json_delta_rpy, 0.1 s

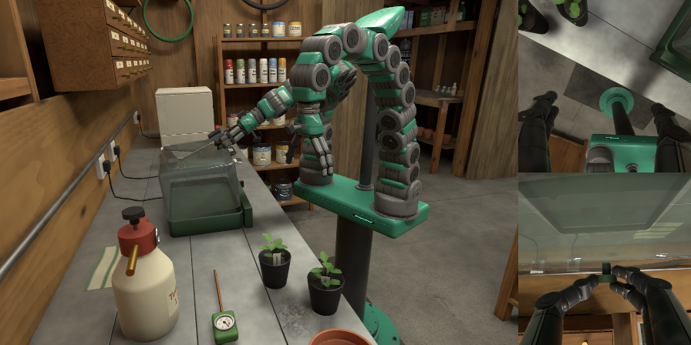R 629 -143 254, 79 -35 -51, 40 91 0, 15, tips 0 -16 143, 12 18 146, -12 14 145. L 559 214 241, 0 0 -100, 0 -100 0, 126, tips 0 75 145, 12 -74 147, -12 -74 147. Camera 1194 829 532, -57 -75 -33, -79 61 -2

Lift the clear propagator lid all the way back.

{"right": {"position": {"x": 13.4, "y": -5.5, "z": 11.7}, "rotation": {"roll": 1.0, "pitch": 1.5, "yaw": -0.1}, "grip": 0.00, "thumb": {"thumb_x": 0.0, "thumb_y": 2.0, "thumb_z": -2.0}, "index": {"index_x": 0.0, "index_y": -2.4, "index_z": -1.0}, "middle": {"middle_x": 0.0, "middle_y": -2.1, "middle_z": -1.0}}}
